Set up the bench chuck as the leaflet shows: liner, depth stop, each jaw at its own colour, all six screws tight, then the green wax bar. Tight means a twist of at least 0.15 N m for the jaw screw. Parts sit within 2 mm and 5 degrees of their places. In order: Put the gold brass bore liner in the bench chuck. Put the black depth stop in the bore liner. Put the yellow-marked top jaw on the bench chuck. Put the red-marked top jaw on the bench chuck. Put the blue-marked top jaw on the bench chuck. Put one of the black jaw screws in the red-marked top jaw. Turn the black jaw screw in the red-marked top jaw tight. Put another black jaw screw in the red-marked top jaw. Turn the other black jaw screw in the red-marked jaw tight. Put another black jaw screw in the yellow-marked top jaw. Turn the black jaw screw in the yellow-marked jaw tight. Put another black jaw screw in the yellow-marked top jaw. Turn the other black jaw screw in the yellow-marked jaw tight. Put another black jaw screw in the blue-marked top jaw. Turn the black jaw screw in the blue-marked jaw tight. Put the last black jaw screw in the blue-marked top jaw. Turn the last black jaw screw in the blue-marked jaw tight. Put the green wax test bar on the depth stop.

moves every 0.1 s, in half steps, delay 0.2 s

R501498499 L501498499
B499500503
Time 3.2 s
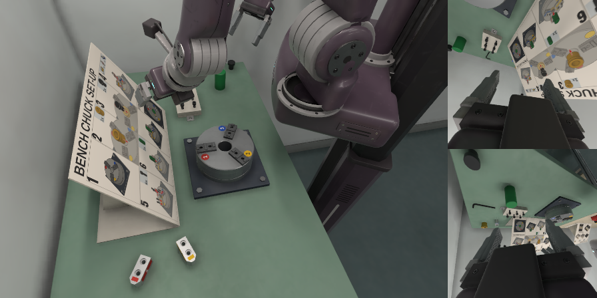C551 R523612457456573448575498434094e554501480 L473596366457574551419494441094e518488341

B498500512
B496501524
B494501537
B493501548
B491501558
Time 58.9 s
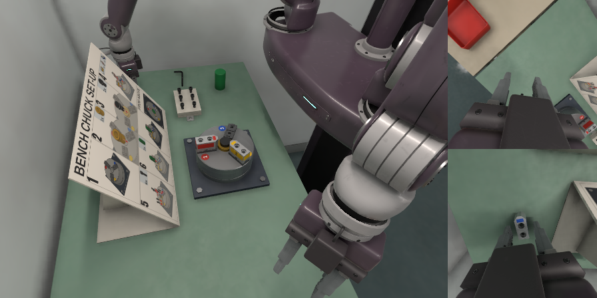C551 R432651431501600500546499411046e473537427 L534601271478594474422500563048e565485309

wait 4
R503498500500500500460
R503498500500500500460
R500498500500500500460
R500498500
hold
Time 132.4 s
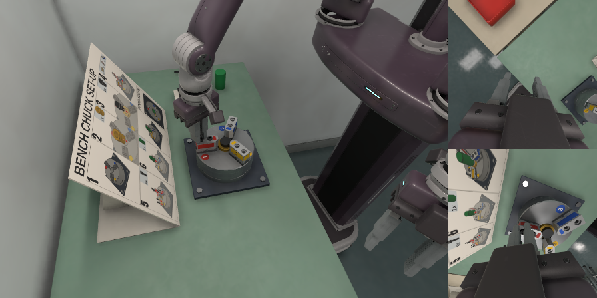C551 R493628361501600500574499568010e530520389 L570602280478594474422499563048e601485318

R499496504500500500505
R501496504
hold
hold
hold
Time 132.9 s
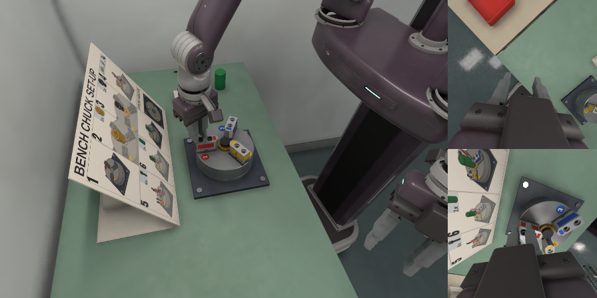C551 R492627361501600500574499568015e530519390 L570601280478594474422499563048e601484318

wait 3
R500498500500466500500
R499496496500430503500
R497498494499404501500
R500498494500388500500
R501498493500380500500
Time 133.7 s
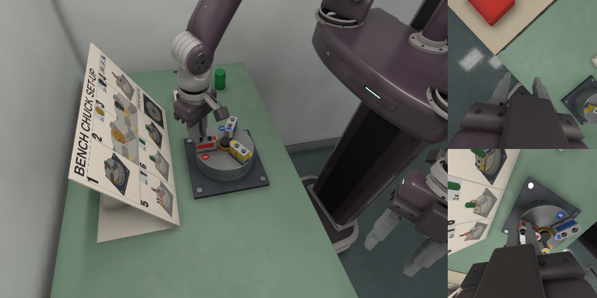C551 R492627361500600500555500584015e531519389 L570601280478594474422499563048e601484318

R501498493500378500500
R504500493500378500500
R506500494499380501500
R508500494499380501500
R508500497501388501500
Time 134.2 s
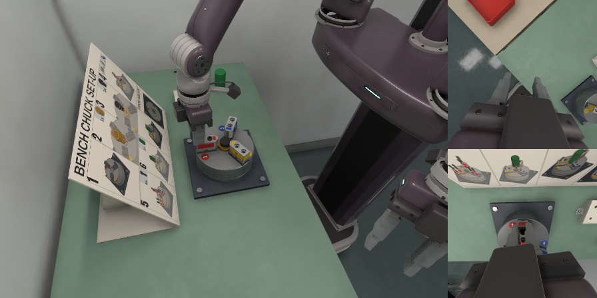C551 R492628358501600500442500581015e531520388 L570601280478594474422499563048e601484318

R506500500501430501500
R503498500500474500500
R501498501
hold
R500498503500506500484
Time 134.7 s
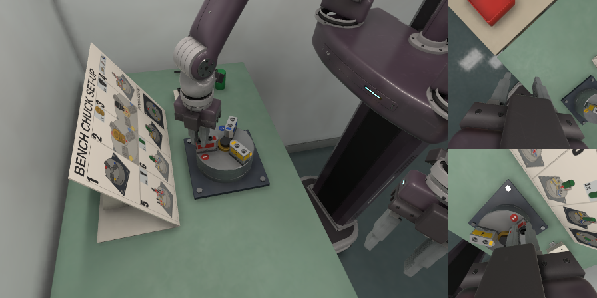C551 R493628357501600500404500529015e531520387 L570601280478594474422499563048e601484318

R499498504500534500500
R496498504500566500500
R496498507500594500500
R494498509500612500500
R496498510500620500500
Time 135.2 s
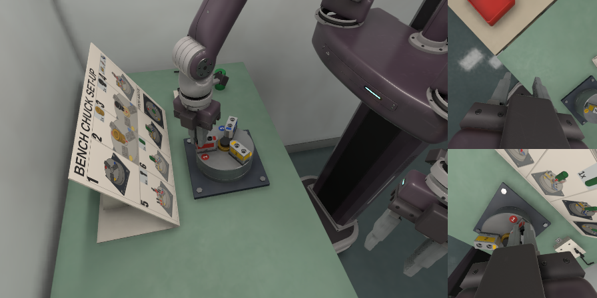C551 R493628358501600501414500552010e531521387 L570601280478594474422499563048e601484318

R497498511499622501500
R500498511499620501500
R502498513500620500500
R504498513500622500500
R506498511500612500500
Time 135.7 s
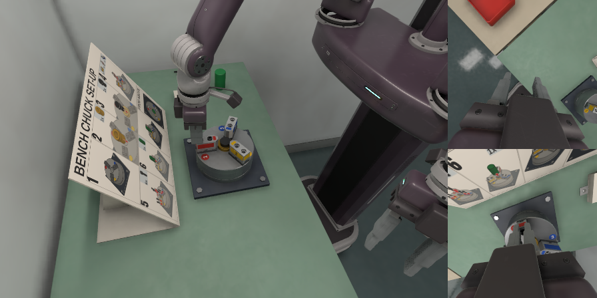C551 R492628360500600500517500599010e530520389 L570601280478594474422499563048e601484318

R504498507500570500500
hold
R501498504500504500500
hold
hold
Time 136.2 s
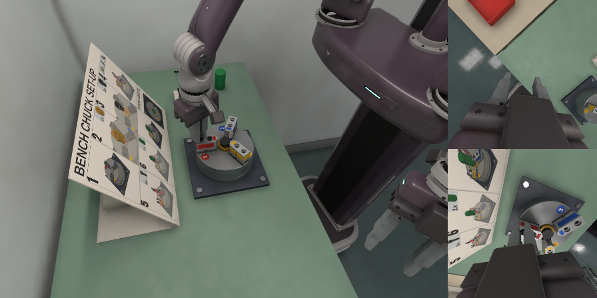C551 R492628361500600500573500568010e531519389 L570601280478594474422499563048e601484318

R499498501500466500514
R499496499500430500505
R499496496500404500500
R499498493500388500500
R500498492500380500500
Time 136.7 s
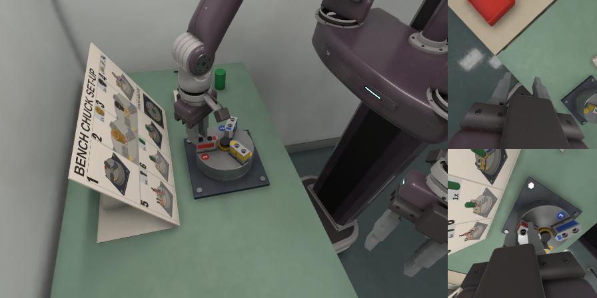C551 R492628361500600500555500584023e531520389 L570601280478594474422499563048e601484318

R501498493500378500500
R504498493500378500500
R506498494500380500500
R508500494500378500500
R508500497499388501500
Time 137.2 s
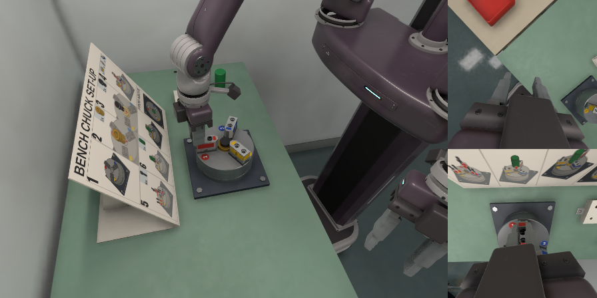C551 R492628358501600500442500581015e531521388 L570601280478594474422499563048e601484319

R506500500499430501500
R503498503501474501500
R501498501
hold
R501498501499506499484
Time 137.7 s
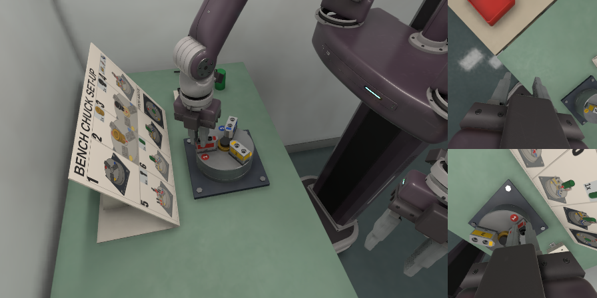C551 R493628358501600500404500529015e531520387 L570601280478594474422499563048e601484318

R499498504499534499500
R497498506500568500500
R496498507500594500500
R496498510500612500500
R497498511500620500500
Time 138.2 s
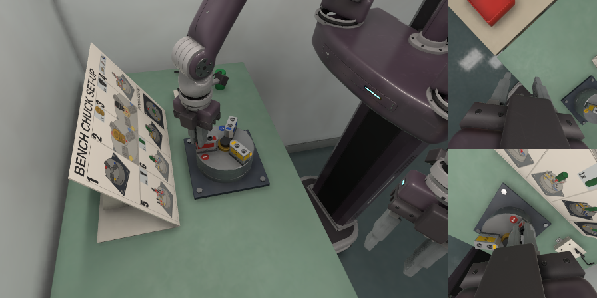C551 R493628358501600500415501552010e531521387 L570602280478594474422499563048e601484318

R499498513500622500500
R502498513500620500500
R503498511500620500500
R506500511500622500500
R507500510499614499500
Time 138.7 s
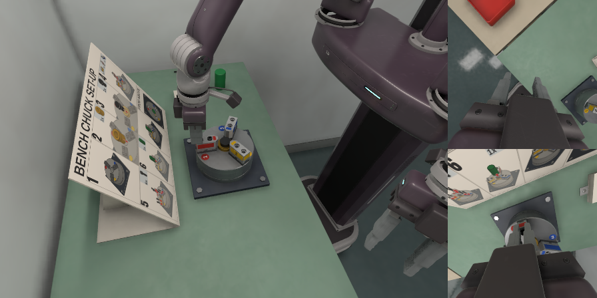C551 R492628360500600500517500599010e530520389 L570601280478594474422499563048e601484318

R506498506499570499500
R503498503500526500500
hold
R501498501500500500500
R501498501500494500515
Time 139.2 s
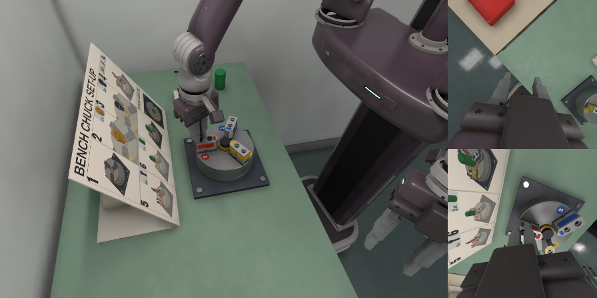C551 R492628361500600500573500568010e531519390 L570601280478594474422499563048e601484318

R500498500500466500505
R499496499500434500500
R499496496500406500500
R499498493500388500500
R500498492500382500500
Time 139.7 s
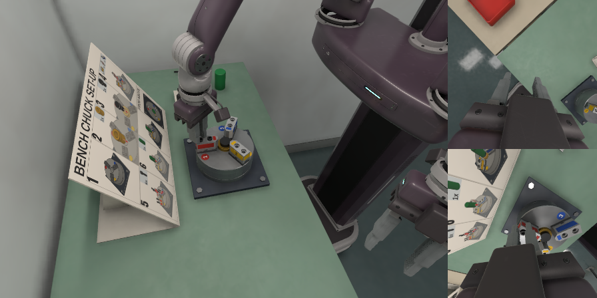C551 R492628361500600500547500588015e530520389 L570601280478594474422499563048e601484318

R501498493500380500500
R504498493500380500500
R507498493499378501500
R508500494499378501500
R508500497500388500500
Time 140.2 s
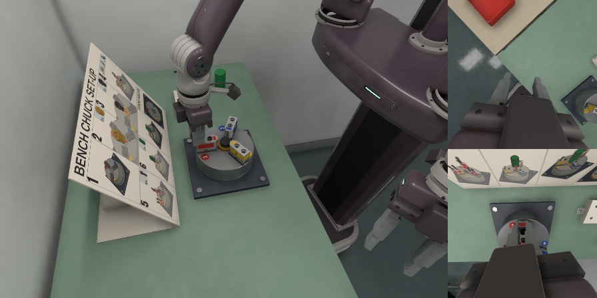C551 R492628358501600500442500582015e531520388 L570601280478594474422499563048e601484318

R506500500500430500500
hold
hold
hold
R500496503501500501500
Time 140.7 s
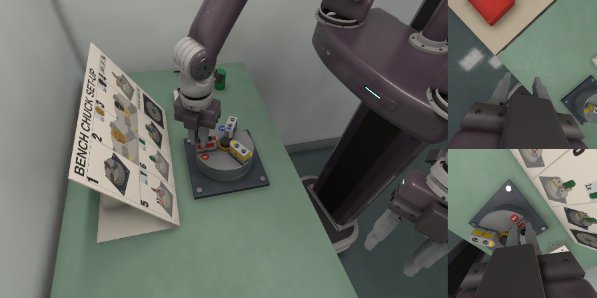C551 R493628357501600500404501530015e531521387 L570601280478594474422499563048e601484318

hold
hold
hold
R500498503500534500484
R497498506500570500500
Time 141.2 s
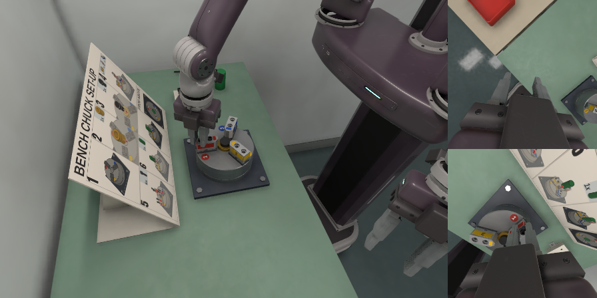C551 R493628357500600501404500530015e531520387 L570601280478594474422499563048e601484318

R496498507499596499500
R494498509500612500500
R496498510500620500500
R497498511499622501500
R500498511500622500500
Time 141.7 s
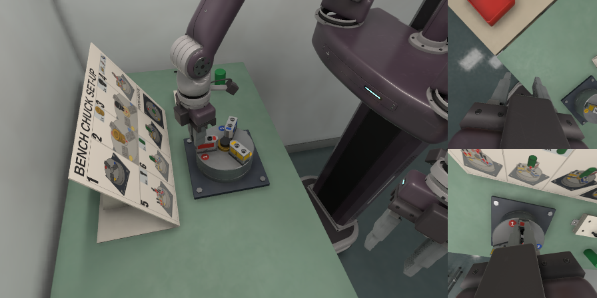C551 R492628359501600500462500592010e530521388 L570601280478594474422499563048e601484318

R501498501500474500500
R501498496
hold
hold
hold
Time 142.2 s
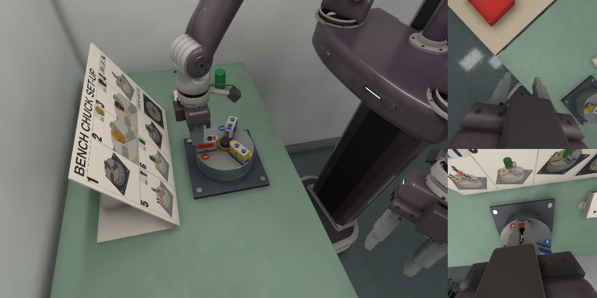C551 R492628359501600500471500596011e530521388 L570601280478594474422499563048e601484318

R503498500500474500514
R504498499500446500504
R504500499500436500500
R504500499500438500500
R503500500500462500500
R501500501500486500500
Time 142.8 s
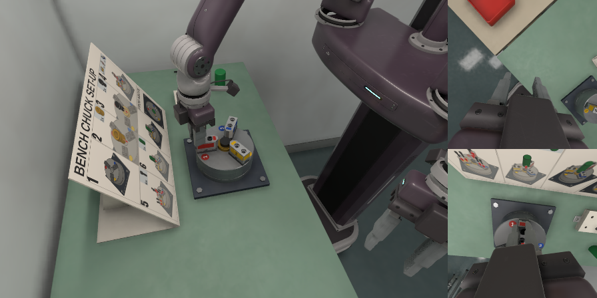C551 R492628358501600500439500579015e531521388 L570601280478594474422499563048e601484319

hold
hold
hold
hold
R500498503500522500485
R501498504500542500500
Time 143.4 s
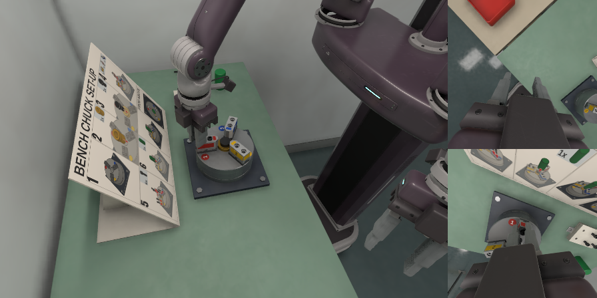C551 R492628358501600500430500571015e531521388 L570601280478594474422499563048e601484318

R500498506500550500500
R500498506500550500500
R500498506500548500500
R500498506500550500500
R500498506500550500500
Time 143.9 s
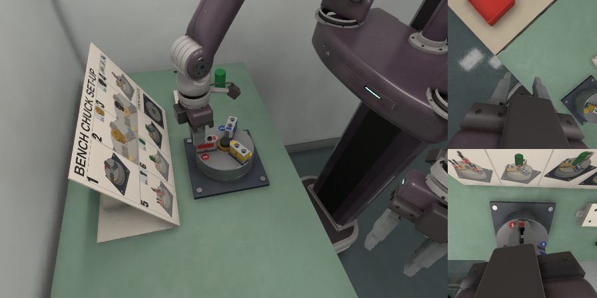C551 R492628359501600501465500594011e530521388 L570601280478594474422499563048e601484318

R501498501500490500500
hold
hold
hold
hold
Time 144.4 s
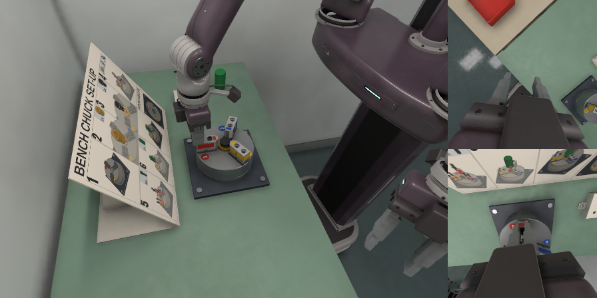C551 R492628359501600501470500595010e530521388 L570601280478594474422499563048e601484318

R501498504499516501500
R500498506499532501500
R500498506500538500500
R500498506500536500500
R500498506500524500500
hold
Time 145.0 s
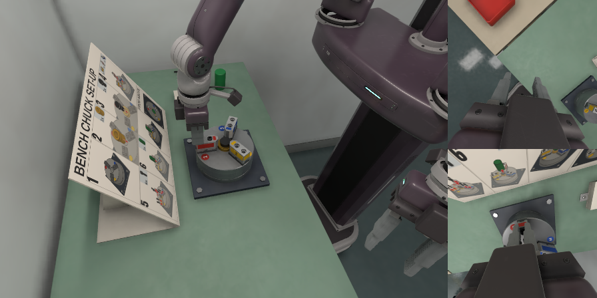C551 R492628359501600500491500600011e530521389 L570601280478594474422499563048e601484318

hold
R500498503500500500514
R500498503500500500512
hold
hold
